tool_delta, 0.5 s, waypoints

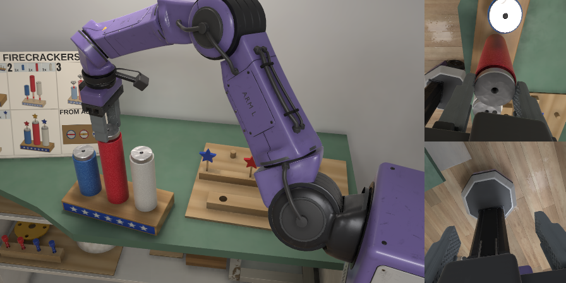R 573 531 555, 0 100 0, 93 0 -36, 94. L -217 633 807, 0 100 0, 30 0 95, 49. Base. Camera 894, 2 64 77, 100 -3 0

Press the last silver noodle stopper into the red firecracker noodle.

R500500500 L500500516500500500490 B500500500
